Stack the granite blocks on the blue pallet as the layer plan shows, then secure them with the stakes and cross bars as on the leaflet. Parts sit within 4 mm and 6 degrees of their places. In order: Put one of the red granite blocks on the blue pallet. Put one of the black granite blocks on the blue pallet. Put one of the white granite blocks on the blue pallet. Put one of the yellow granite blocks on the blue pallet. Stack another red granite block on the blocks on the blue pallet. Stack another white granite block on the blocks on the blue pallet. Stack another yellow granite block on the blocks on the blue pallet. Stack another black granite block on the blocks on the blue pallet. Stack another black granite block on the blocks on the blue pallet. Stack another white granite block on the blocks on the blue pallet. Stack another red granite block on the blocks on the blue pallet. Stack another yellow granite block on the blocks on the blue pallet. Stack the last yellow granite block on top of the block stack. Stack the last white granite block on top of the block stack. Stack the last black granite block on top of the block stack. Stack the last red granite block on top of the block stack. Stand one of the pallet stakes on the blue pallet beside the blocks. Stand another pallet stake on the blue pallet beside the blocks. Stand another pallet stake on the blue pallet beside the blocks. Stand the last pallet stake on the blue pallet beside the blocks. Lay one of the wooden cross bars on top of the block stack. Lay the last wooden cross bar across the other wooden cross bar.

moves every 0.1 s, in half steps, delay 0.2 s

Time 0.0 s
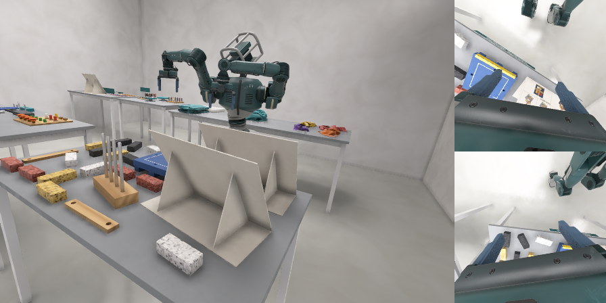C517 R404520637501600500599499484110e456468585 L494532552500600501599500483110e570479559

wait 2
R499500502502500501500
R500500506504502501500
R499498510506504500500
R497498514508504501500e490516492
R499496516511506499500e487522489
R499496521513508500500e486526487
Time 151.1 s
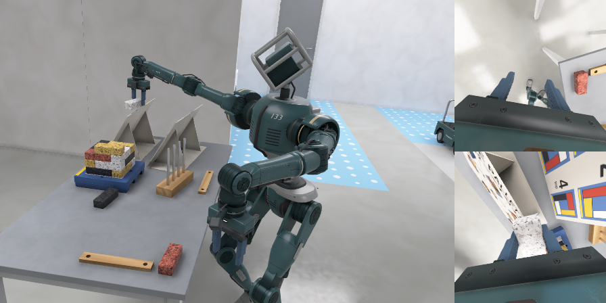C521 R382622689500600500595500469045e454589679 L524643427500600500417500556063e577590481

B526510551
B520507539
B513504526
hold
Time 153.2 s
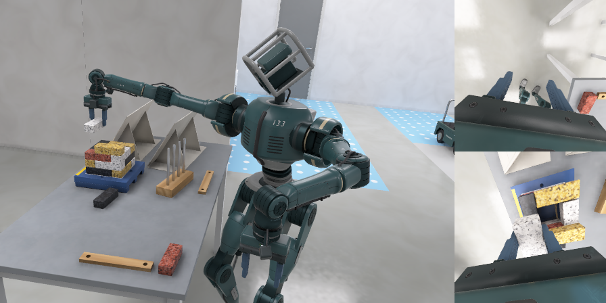C521 R364636638500600500599500488045e437594649 L527654434501600500406501533070e593591472

R500524489 L418540588499492501500
R500514492 L416542591500492500500e441508511
R500508494 L416540588501492501500e433510514
R500502497 L417540587501494501500e429514518
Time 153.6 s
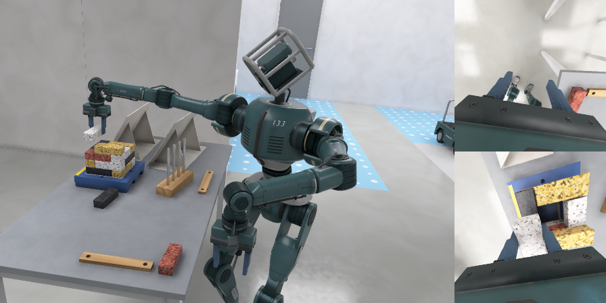C521 R364641636499600500599501488045e438596650 L512662450501600500404501528070e583594473

L418540588500494500500
L417540587500492500500
L417540587499492501500
L417540587500492503500
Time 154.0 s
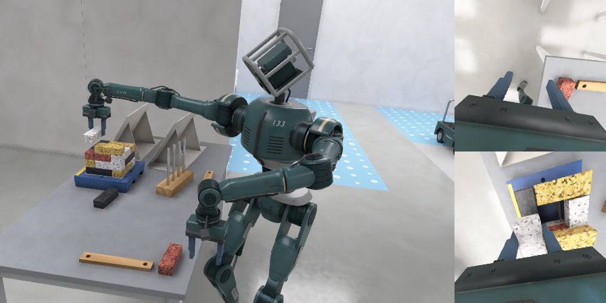C521 R364642636499600500599501488045e438597650 L494670469501600500403501523070e567598478

L418540585501492501500
L428534575500494500500
L442530563500496500500
L459520544499496501500
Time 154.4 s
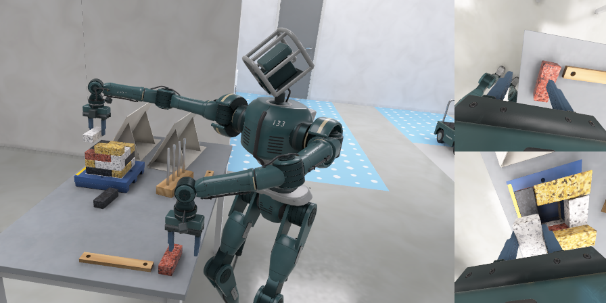C521 R364642636499600500599501488045e438597650 L478678486501600500402501518070e550604488

L476512526
L489504512
hold
hold
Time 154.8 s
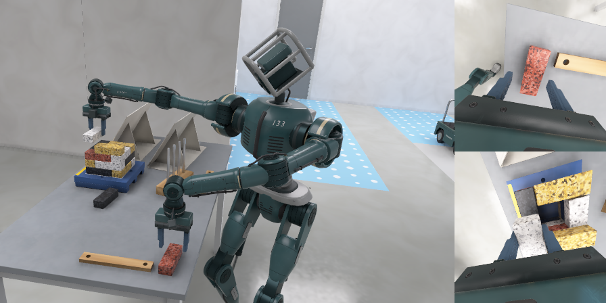C521 R364642636499600500599501488045e438597650 L471681493500600500401500516070e544606494

hold
R499502501500498497500
R496510502
R497522500500500497500
R500530500
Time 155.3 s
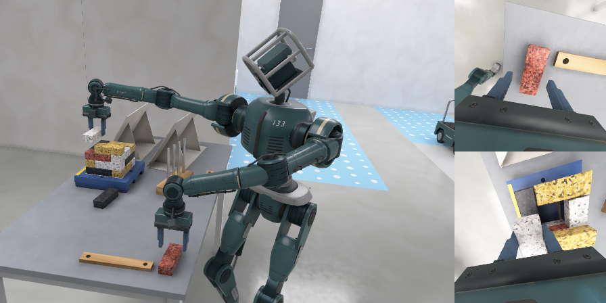C521 R363643636501600500599499489045e437597648 L471681493500600500401500516070e544606494

R503530500
R506528500
R507524498
R507522501500500500518
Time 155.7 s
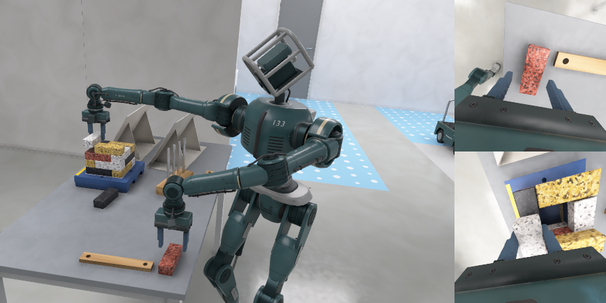C521 R363650636501600500599499489045e437599649 L471681493500600500401500516070e544606494

R504514498
R501510501
hold
hold
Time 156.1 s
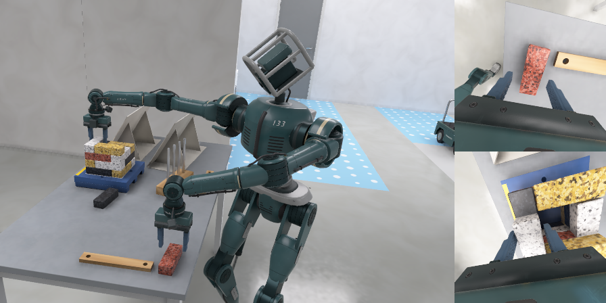C521 R364654636501600500599499489063e438600650 L472681493500600500401500516070e544606494

hold
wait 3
R499500501
hold
hold
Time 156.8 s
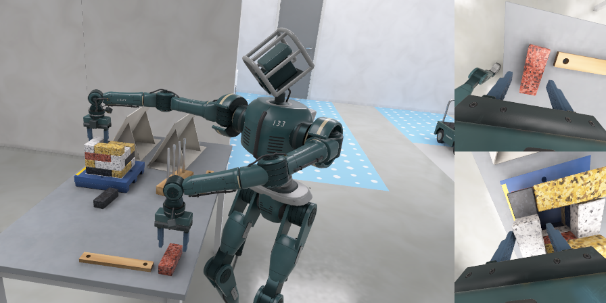C521 R364654636501600500599499489063e438600650 L471681493500600500401500516070e544606494

hold
R500486500
R500468500
R501448496
R505438488500500500507
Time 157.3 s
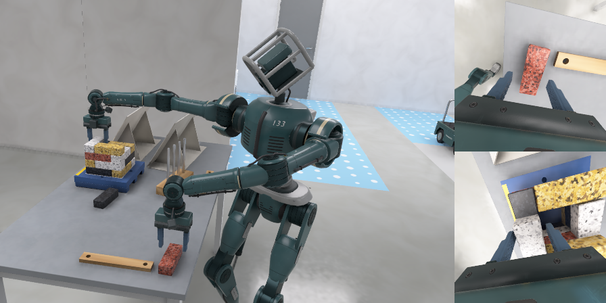C521 R364651636501600500599499489063e438599650 L471681493500600500401500516070e544606494

R513450468500502500500
R522470444500504500500
R532488415500506500500
R541496394500506500500
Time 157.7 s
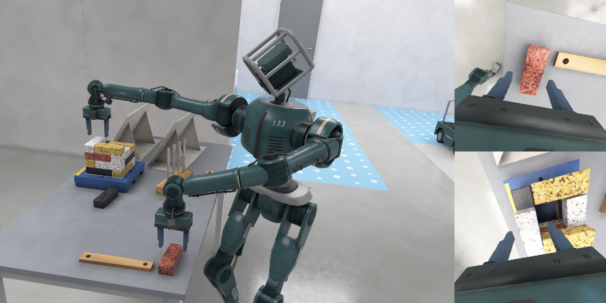C521 R367641630501600500599499488070e438597650 L471681493500600500401500516070e544606494

R544502391500508500500
R544510394497508500500
R538534407497506500500
R531560420499504499500e495504482
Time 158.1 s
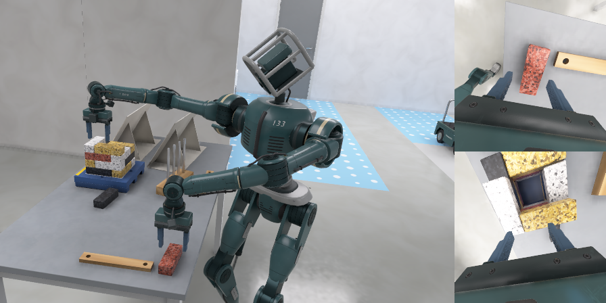C521 R375641608500600501598500482070e438598650 L471681493500600500401500516070e544606494

R527582427500504500500e492506479
R527594427499504501500
R527600427499504501500
R527598430500504500500
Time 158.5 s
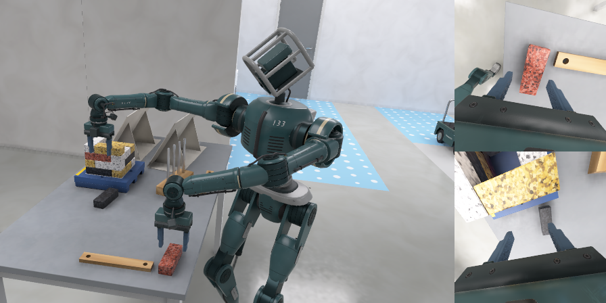C521 R381654594500600501598500479070e436600645 L471681493500600500401500516070e544606494

R522592441500504500500
R515578460
R508556477 L500500500
R505536488
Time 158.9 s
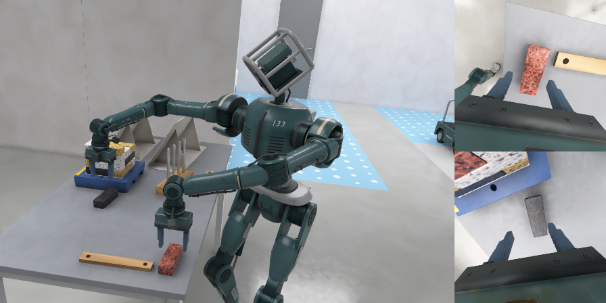C521 R386674581500600501597500477070e433604637 L471681493500600500401500516070e544606494

R501516496
hold
hold
hold
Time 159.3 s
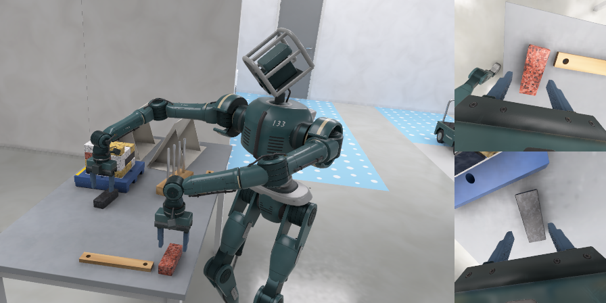C521 R387681579500600500597500476070e433606636 L471681493500600500401500516070e544606494

R504502501
R507506501499500499500
R510512501
R508518500
R504530501
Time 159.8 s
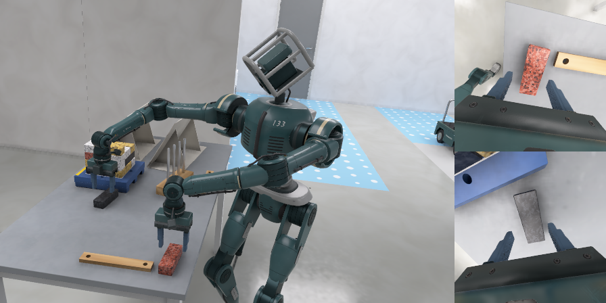C521 R389682579500600500597500476070e433606636 L471681493500600500401500516070e544606494

R503540500
R500542500
R500540500499500501460
R500530500499500501460
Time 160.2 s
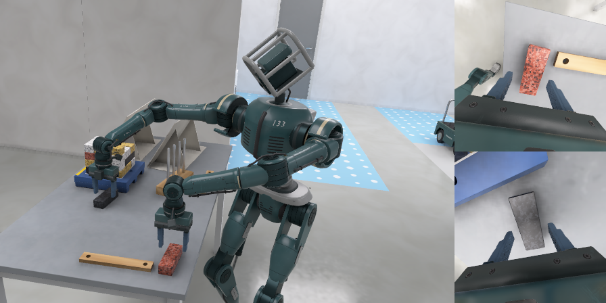C521 R389690579500600500597500476070e433608635 L471681493500600500401500516070e544606494

R500520500500500500460
R499510499500500500460
R500504500500500500460
R500500500500500500460
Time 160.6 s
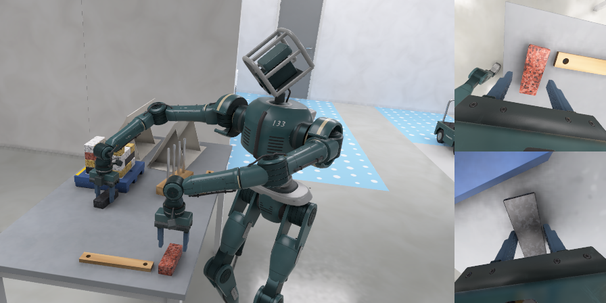C521 R389694579500600499597500476045e433610634 L471681493500600500401500516070e544606494

R500500500500500500490
R500500500501500501490
R500500500501500501490
hold
hold
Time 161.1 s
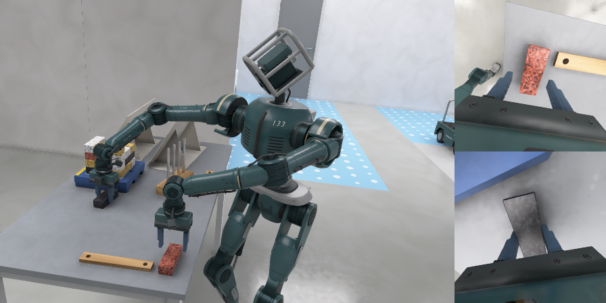C521 R389694579500600500597500476045e433610634 L471681493500600500401500516070e544606494

R500486500
R500466500500500500500
R499432499
R500400500
R502380504500498500500e504458528
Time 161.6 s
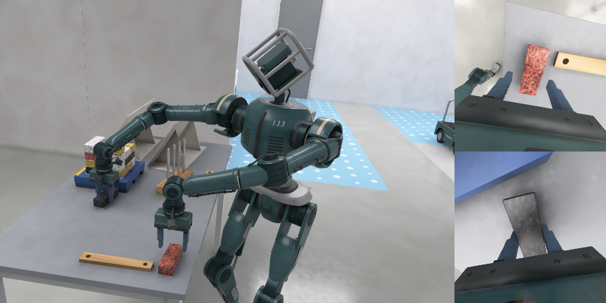C521 R389688579500600500597500476045e433608636 L471681493500600500401500516070e544606494

R500372508500494500500
R498376520500486500500
R496378531500480500500
R496384537500476500500
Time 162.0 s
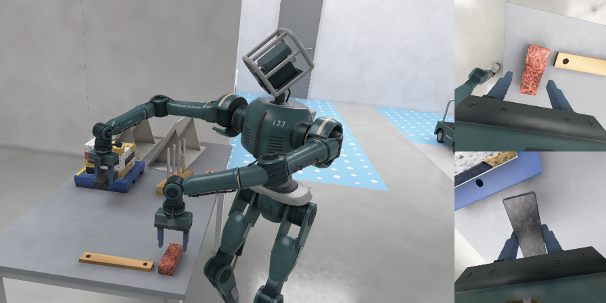C521 R389663581500600499598500481045e434601642 L471681493500600500401500516070e544606494

R496390534500474500500
R494414536501474499500
R494440541501472499500
R491468557501462501500
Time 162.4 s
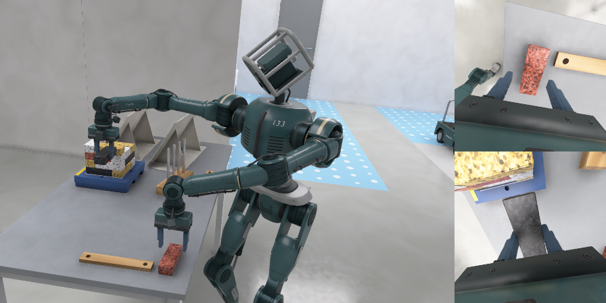C521 R388643587500600499600500497045e436597646 L471681493500600500401500516070e544606494

R488486568501452501500
R487496578501446501500
R486498580501446501500
R486498583501444501500
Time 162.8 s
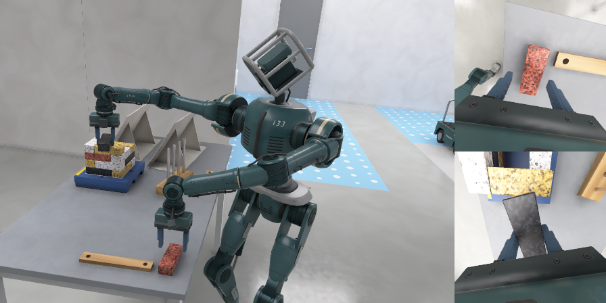C521 R386638600500600500596500526045e439597653 L471681493500600500401500516070e544606494

R486496583501442501500
R487498581501444501500
R487498581501444501500
R487498581501444501500
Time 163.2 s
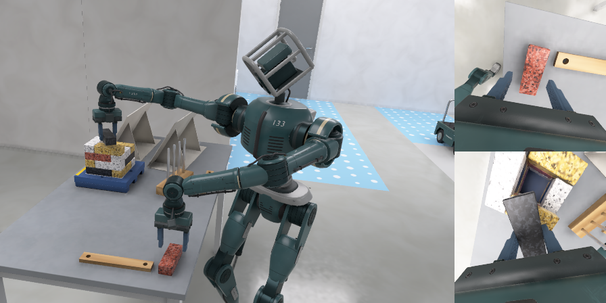C521 R383638617500600500578500563045e443599661 L471681493500600500401500516070e544606494

R486498583501442501500
R486502583503442500500
R489506577503446500500
R490512570501452501500
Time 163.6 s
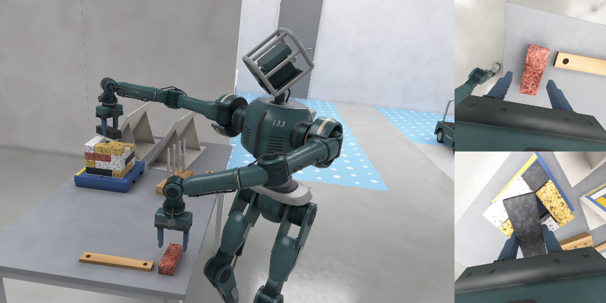C521 R379638634500600499547501588045e447600666 L471681493500600500401500516070e544606494

R489516556501460501500
R494512538500472500500
R497506521500484500500
R499500510501492501500
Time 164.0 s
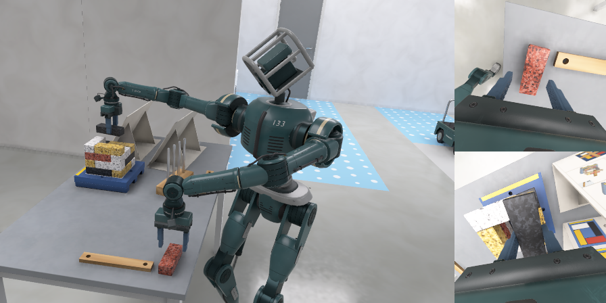C521 R377642648500600500515500599045e449600668 L471681493500600500401500516070e544606494

R500498503
hold
hold
R504500501499500499500 L499502504
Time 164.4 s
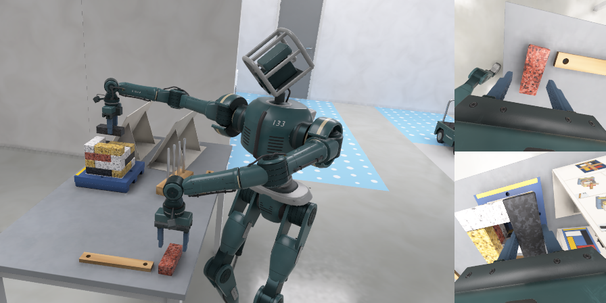C521 R377642649500600500511500599045e449600668 L471681493500600500401500516070e544606494

R506506503498500496500 L496506507
R504520501 L495512509
R501530499 L496518507501498501500
R500530497 L499528504
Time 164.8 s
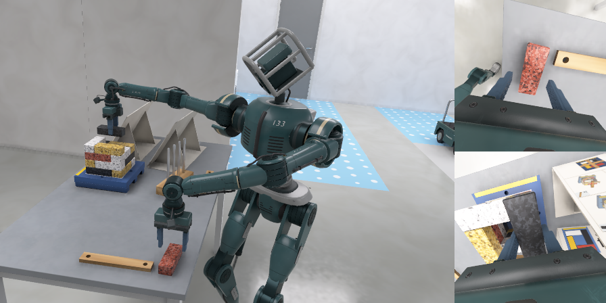C521 R377645650502600500511500599045e449600668 L471682494500600500401500516070e543607495

R501526496 L500536503
R501522493 L500542503
R500522494500500500518 L500540500500500500460
R500514497 L501530499500500500460
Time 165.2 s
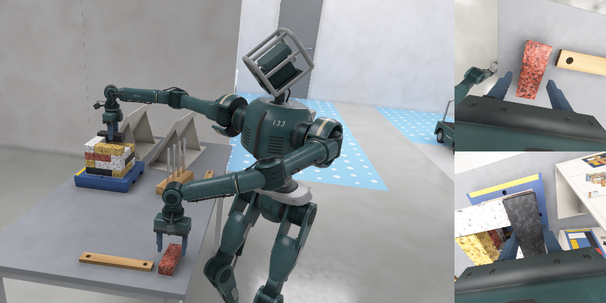C521 R378651649502600500511500599045e449600669 L470689495500600500401500515070e543611496

R500506500 L501518499500500500460
R500504500 L500510500500500500460
L499504501500500500460
L500502500500500500490
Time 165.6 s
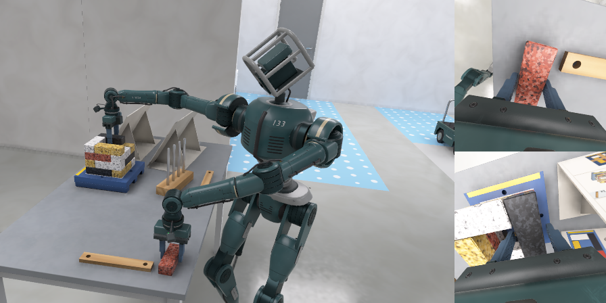C521 R377653648502600499511500599063e449600668 L470694495500600501401500515045e542614498

L500502500500500500490
L500502500500500500490
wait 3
R500494500 L501486499
R500484500 L504470496500502500500
R500468500 L511450485500510500500
R501454501 L523440472500518500500
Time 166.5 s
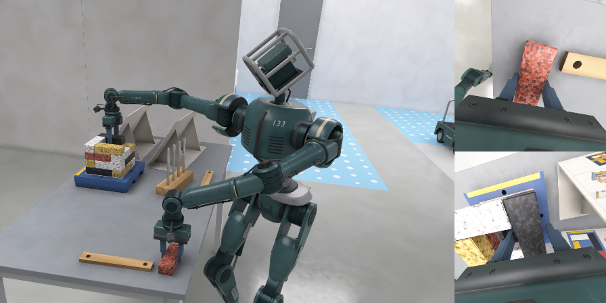C521 R377653648502600500511500599063e449601668 L471693495500600501401500516045e543613497

R501438499 L538440453500530500500
R501426499500500503500 L550446443500540500500
R500426500 L558450437500544500500
R500432503 L560448435500546500500
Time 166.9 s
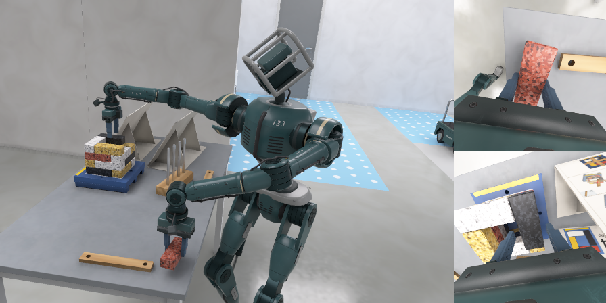C521 R377642648502600499511500599063e448600668 L477682488500600501405500532045e551605488

R500444503 L560448433500546500500
R500456500501500501500 L558448434500546500500
R500470500 L560448433500546500500
R500480500 L561448434499548499500
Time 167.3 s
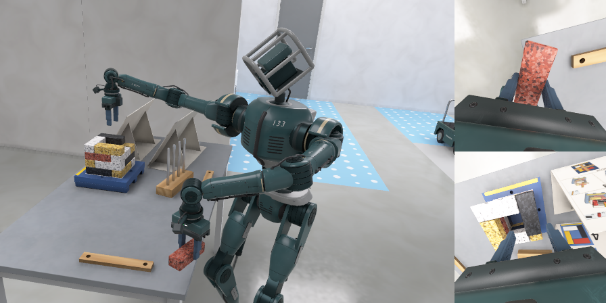C521 R377629648501600499511501599063e446599665 L489672474500600501421499561045e564599479

L560450435499546499500
L558448434500546500500
L558448434500546500500
R501500501 L560448433500546500500
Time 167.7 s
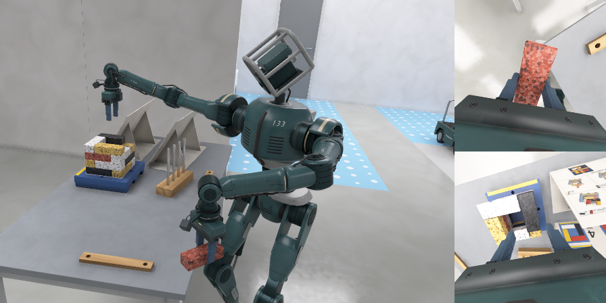C521 R377625648500600500511500599063e446598664 L503661459500600501449499586045e576595475

L561450434499546499500
L561450434500546500500
L558448434500548500500
L557450436500546500500
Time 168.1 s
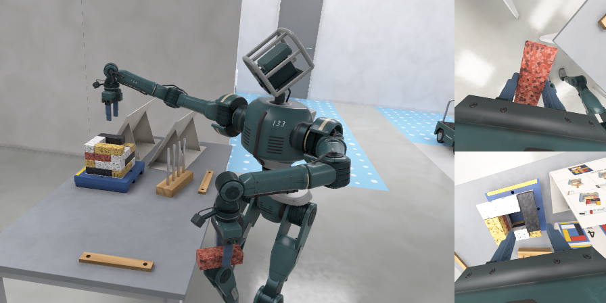C521 R377625648500600500511500599063e446598664 L515651444500600500480500598045e585591473

L550456446500540500500
L542464455500532500500
L530474468500524500500
L518482481500514500500
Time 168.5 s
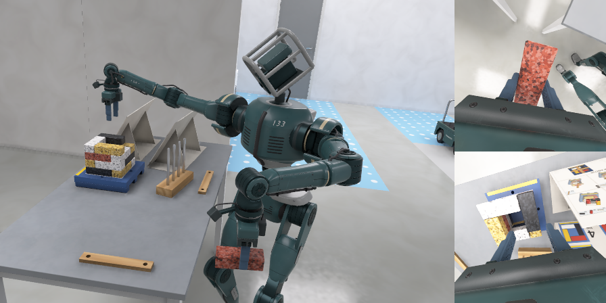C521 R377625648500600500511500599063e446598664 L525643434500600501507499600045e590589472

L507490493499506501500
hold
hold
hold
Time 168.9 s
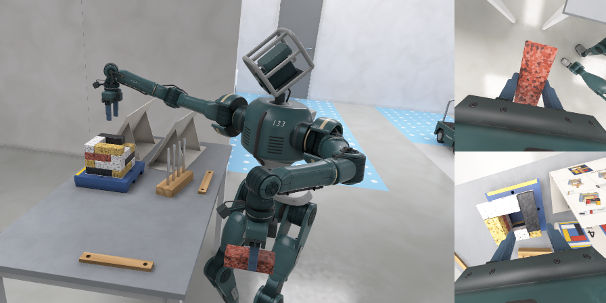C521 R377625648500600500511500599063e446598664 L528640430500600500516500599045e591589472

hold
hold
L499496501
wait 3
B500500497
B499499489
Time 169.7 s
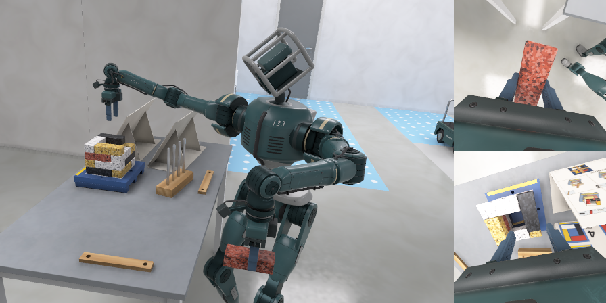C521 R377625648500600500511500599063e446598664 L528640430500600500516500599045e591588472

B498498478
B497497466
B496497454
B494497444
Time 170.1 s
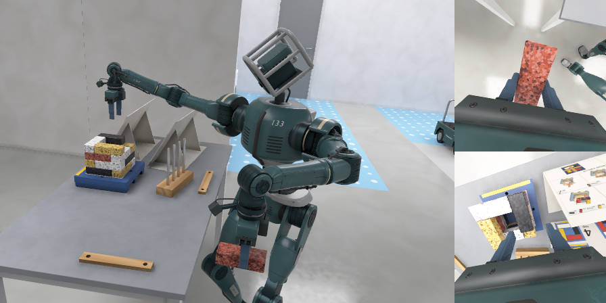C521 R381625659500600500517500599063e450598671 L519640433500600500521500598045e584589472

B493496435
B493495429
B493495424
B493495421
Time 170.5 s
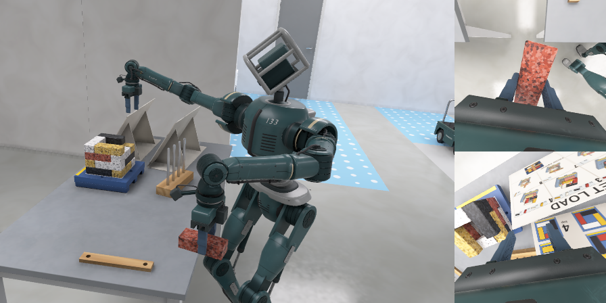C521 R399625699500600500537500593063e466598693 L487640449500600500541500591045e562589473

B493495419
B493494419
B493495422
B493495427
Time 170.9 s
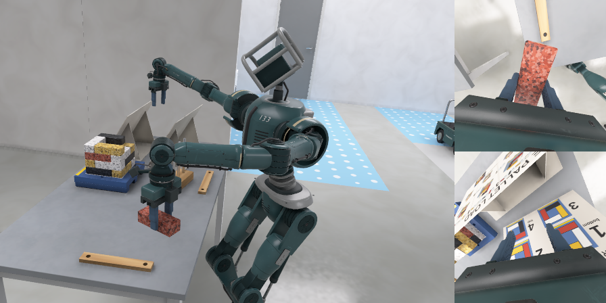C521 R424625734500600500555500583063e492598717 L459640471500600500559500581045e534588480

B493496432
B494496440
B495496449
B497497459
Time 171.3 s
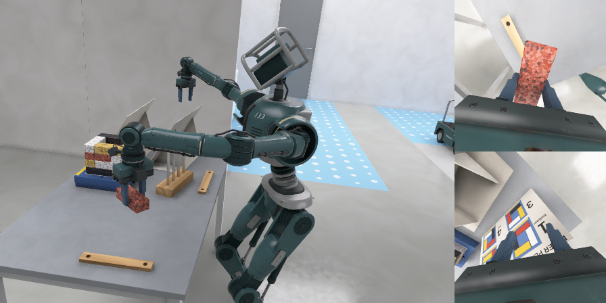C521 R458625764500600500572500569063e519598731 L435640500500600500575500566045e512588491

L500498500500500500500 B498498469
B498499482
L500498497 B499499492
B500499492
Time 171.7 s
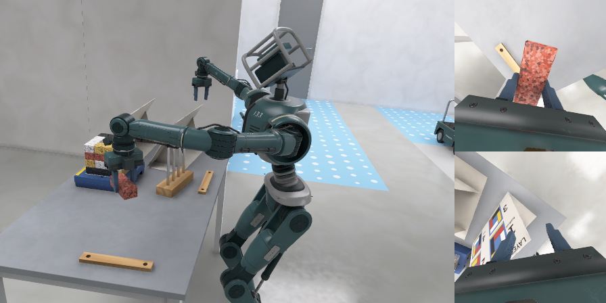C521 R472625773500600500577500564063e532598736 L428640511500600500580500560045e502588498

L500496500 B502499482
B502499468
B503498456
B503497447
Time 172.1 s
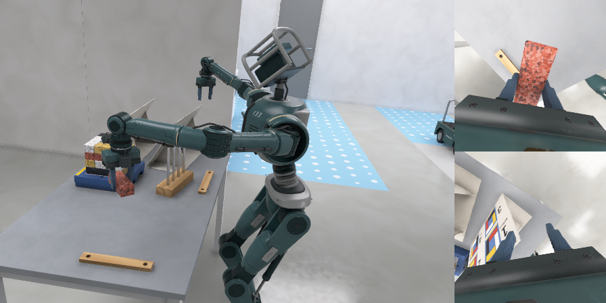C521 R480625777500600500580500560063e538598738 L423640518500600500583500556045e497589501

B504496439
B504495431
B505495424
B505495420
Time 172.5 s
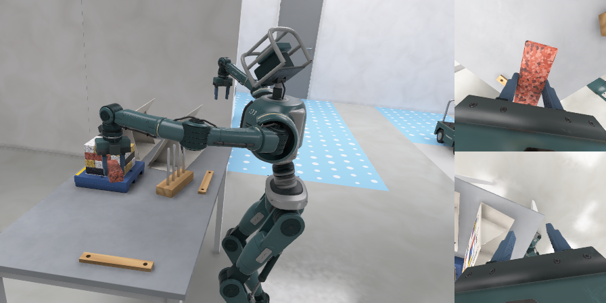C521 R514625792500600500590500543063e559598742 L407640550500600500592500538045e478589516

B505495418
B504495420
B505495420
B505496425
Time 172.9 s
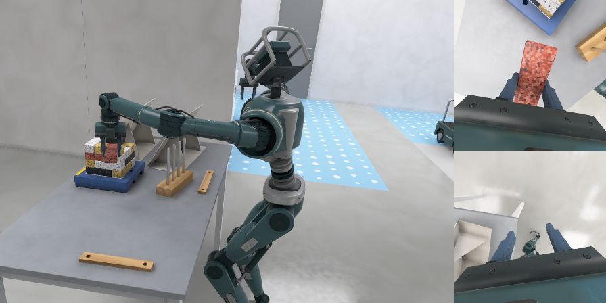C521 R552625801500600500597500523063e590598742 L397640586500600500598500518045e458589541

B504496429
B503496438
B503497447
B503498457
